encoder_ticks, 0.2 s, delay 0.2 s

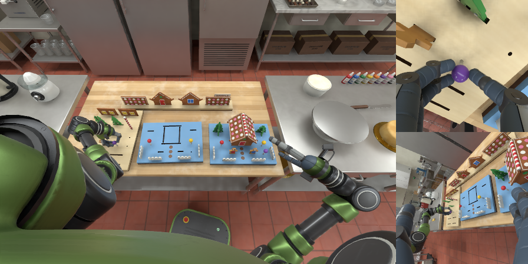R joints 38 -12 129 112 -101 92, 416 -191 1269, 57 74 -36, 22 -56 -80, 126, tips 0 -75 146, 12 74 147, -12 74 147. L joints 58 25 57 38 -93 74, 409 617 915, -1 1 -100, 68 -73 -1, 18, tips 0 17 145, 12 -18 146, -12 -17 147. Torso joints 805. Base. Camera 98 19 1795, 50 13 -86, 26 -97 0
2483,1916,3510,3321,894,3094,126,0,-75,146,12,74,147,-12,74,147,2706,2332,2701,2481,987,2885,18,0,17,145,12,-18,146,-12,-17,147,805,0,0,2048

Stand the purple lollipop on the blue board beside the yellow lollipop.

2483,1916,3510,3321,894,3095,126,0,-75,146,12,74,147,-12,74,147,2706,2324,2742,2482,961,2905,1,0,6,141,12,-10,143,-12,-8,144,805,0,0,2048
